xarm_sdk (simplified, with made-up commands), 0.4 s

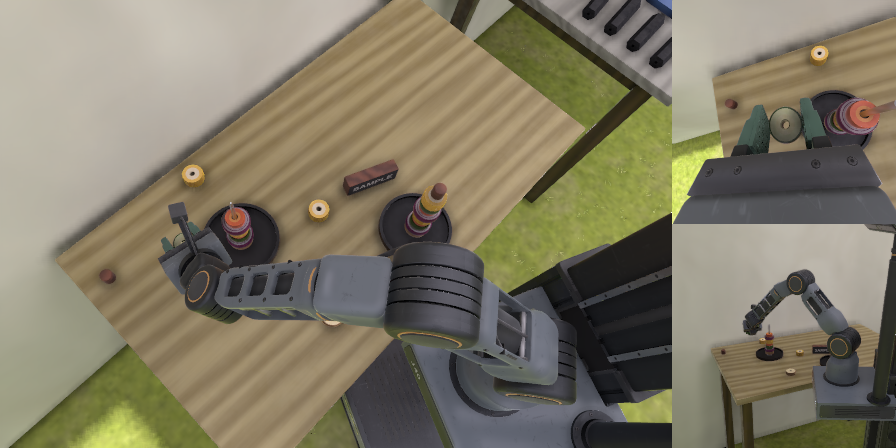R 504 -392 169, 20 -76 -61, -96 -27 2, 39. Base. Camera 420 -54 1000, -20 -31 -93, -93 36 8
arm.set_servo_cartesian([504.4, -392.2, 168.6, 177.9, -52.2, -72.6])
arm.set_gripper_position(353)
base.move(0.0, 0.0, 0.0)

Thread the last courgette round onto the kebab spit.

arm.set_servo_cartesian([425.2, -377.6, 223.4, 178.0, -52.7, -77.1])
arm.set_gripper_position(318)
base.move(0.2, 0.0, 0.0)
